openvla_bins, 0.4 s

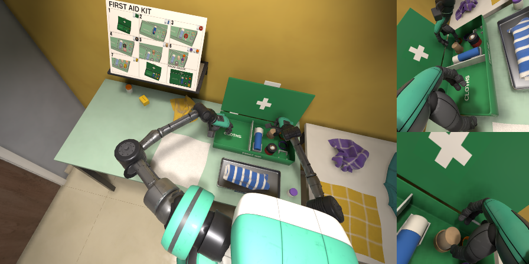R 435 -16 1108, -1 37 93, 32 -88 36, 48, tips 15 15 125, 24 78 125, 6 79 125, -10 40 66, -21 39 60. L 110 2 1006, -5 48 88, -98 15 -14, 61, tips 15 -9 125, 24 -85 125, 7 -84 126, -10 -40 66, -22 -39 59. Base. Camera 1019, 5 -48 -87

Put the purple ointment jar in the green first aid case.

128 128 123 128 128 128 143 128 124 128 128 133 128 128 132 128 128 128 128 128 128 128 128 128 128 128 128 128 163 128 128 128 128 128 128 128 128 128 128 128 128 128 128 128 128 128 128
